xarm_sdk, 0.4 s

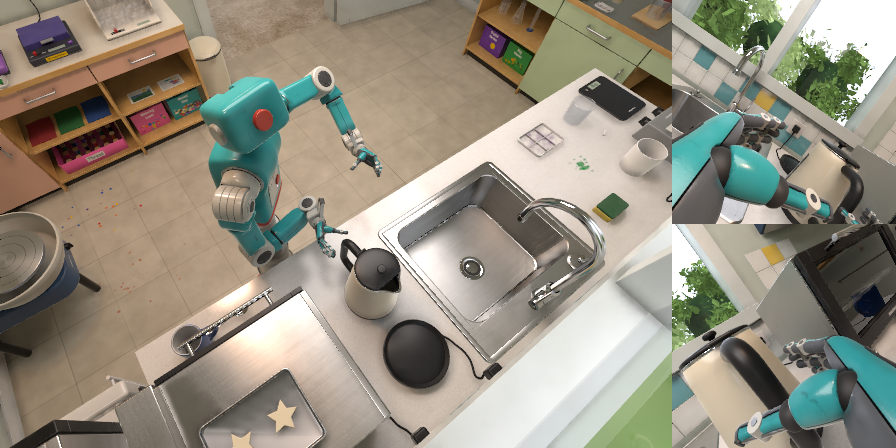R 288 -116 139, 95 -30 8, -31 -94 14, 63, tips 10 -8 81, 14 70 82, 3 70 83, -8 70 80, -19 69 68. L 328 107 197, -12 -99 11, -98 10 -18, 63, tips 10 8 81, 14 -69 82, 3 -70 83, -8 -70 80, -18 -68 68. Camera 350 -578 1065, -8 49 -87, 99 17 1
right.set_servo_cartesian([287.6, -115.6, 138.7, 59.9, -80.9, 102.3])
right.set_gripper_position(850)
right.move_thumb(9.9, -7.8, 81.3)
right.move_index(13.9, 69.5, 82.1)
right.move_middle(2.6, 69.9, 82.7)
right.move_ring(-8.2, 70.2, 80.3)
right.move_little(-18.5, 68.7, 67.6)
left.set_servo_cartesian([328.2, 107.4, 197.2, -57.6, -78.0, 141.1])
left.set_gripper_position(850)
left.move_thumb(9.7, 7.8, 81.3)
left.move_index(14.3, -69.0, 82.1)
left.move_middle(2.8, -69.9, 82.9)
left.move_ring(-8.1, -70.5, 80.4)
left.move_little(-18.0, -67.9, 68.0)

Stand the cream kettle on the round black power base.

right.set_servo_cartesian([289.8, -118.9, 139.3, 60.0, -80.9, 102.2])
right.move_thumb(9.8, -7.6, 81.3)
right.move_index(13.9, 69.4, 82.1)
right.move_middle(2.6, 69.8, 82.7)
right.move_ring(-8.3, 70.0, 80.3)
right.move_little(-18.6, 68.6, 67.6)
left.set_servo_cartesian([329.6, 105.5, 196.4, -57.7, -78.0, 141.1])
left.move_thumb(10.0, 7.7, 81.2)
left.move_index(14.7, -68.6, 82.3)
left.move_middle(2.2, -69.7, 82.4)
left.move_ring(-8.0, -70.3, 80.1)
left.move_little(-18.7, -68.4, 68.1)
